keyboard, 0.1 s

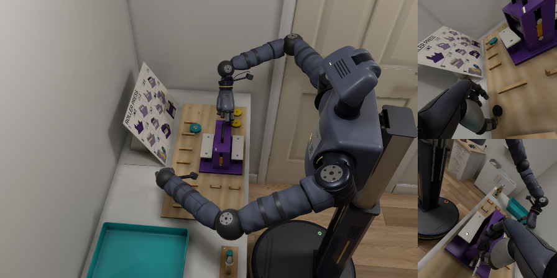R 84 1182 1215, 1 100 0, 0 0 -100, 19, tips 14 29 125, 24 63 126, 6 62 125, -10 43 56, -22 41 51. L -160 1282 921, -1 100 1, 17 1 -99, 28, tips 15 -17 125, 15 -76 125, 6 -44 74, -10 -40 66, -22 -39 60. Base. Camera 2147, 0 73 68, 100 0 0

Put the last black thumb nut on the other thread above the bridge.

R> x15 L> f2 x2 thumb 0 4 1 index -1 -7 1 middle -1 0 2 ring 0 0 1
